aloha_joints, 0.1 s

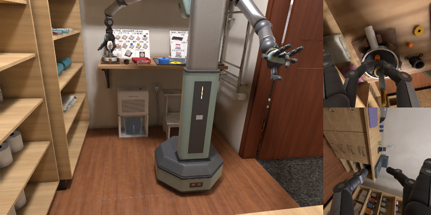R joints -42 24 -126 63 -4 -14 -58, -694 -149 1045, -92 25 -30, -32 -6 95, 44, tips 0 -31 145, 23 102 129, 0 30 147, -23 102 129. L joints 68 56 -85 37 -73 3 141, 511 633 957, -1 0 -100, -34 -94 1, 5, tips 0 12 145, 23 -102 129, 0 -10 147, -23 -100 132. Torso joints 915. Base. Camera -1508 470 1220, 92 -14 -37, -14 -99 4
[1.189, 0.986, -1.478, 0.654, -1.273, 0.053, 2.464, 0.04, 0.000, 0.012, 0.145, 0.023, -0.102, 0.129, 0.000, -0.010, 0.147, -0.023, -0.100, 0.132, -0.727, 0.425, -2.192, 1.101, -0.067, -0.245, -1.017, 0.35, 0.000, -0.031, 0.145, 0.023, 0.102, 0.129, 0.000, 0.030, 0.147, -0.023, 0.102, 0.129, 0.915, 0.000, 0.000, 0.000]

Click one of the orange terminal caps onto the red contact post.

[1.178, 0.969, -1.482, 0.625, -1.260, 0.062, 2.453, 0.00, 0.000, 0.008, 0.145, 0.023, -0.103, 0.129, 0.000, -0.005, 0.147, -0.023, -0.103, 0.129, -0.727, 0.425, -2.192, 1.102, -0.067, -0.245, -1.017, 0.35, 0.000, -0.032, 0.145, 0.023, 0.102, 0.130, 0.000, 0.030, 0.146, -0.023, 0.102, 0.130, 0.915, 0.000, 0.000, 0.000]
